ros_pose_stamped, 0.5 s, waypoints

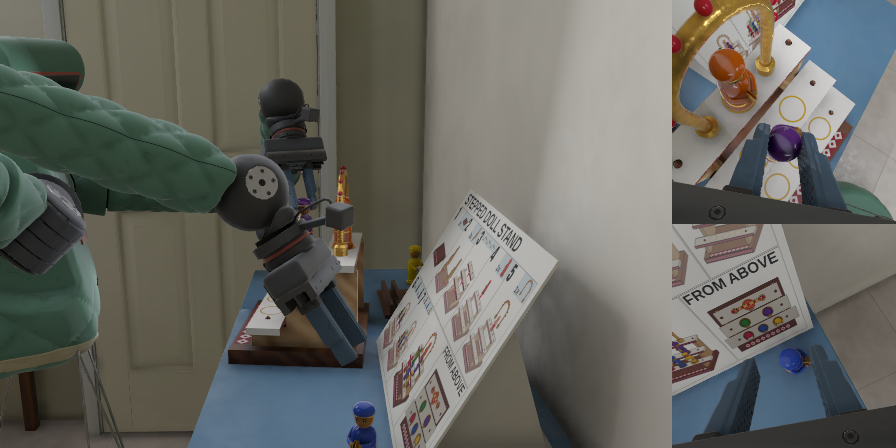R 411 -801 165, 44 -34 -83, -61 -80 0, 44. L 516 -371 247, -2 -56 -83, -100 3 0, 25. Camera 118 -1446 468, 38 90 -22, 92 -40 -1
right_pose: {position: {x: 0.4107, y: -0.8009, z: 0.1654}, orientation: {x: 0.906, y: -0.306, z: 0.276, w: 0.093}}
right_gripper: {position: 0.0439}
left_pose: {position: {x: 0.5155, y: -0.3705, z: 0.2468}, orientation: {x: 0.665, y: -0.688, z: 0.204, w: 0.208}}
left_gripper: {position: 0.0250}

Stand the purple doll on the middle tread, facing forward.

right_pose: {position: {x: 0.4102, y: -0.8009, z: 0.1658}, orientation: {x: 0.906, y: -0.304, z: 0.280, w: 0.091}}
left_pose: {position: {x: 0.4981, y: -0.4310, z: 0.2208}, orientation: {x: 0.625, y: -0.723, z: 0.194, w: 0.224}}
left_gripper: {position: 0.0194}
